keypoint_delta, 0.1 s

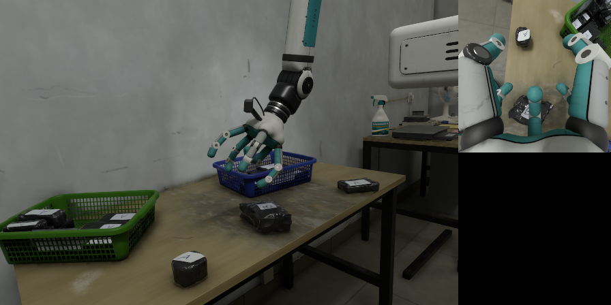R 15 178 653, -58 75 -32, -3 38 93, 88, tips 0 -81 146, 76 -25 146, 31 43 147, 13 -17 93, -51 -17 146. Camera 356, -1 20 98, 100 7 0

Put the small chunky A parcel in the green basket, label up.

R463515467503495494515509488t500501500i501500500m500501500r500500500l500500500
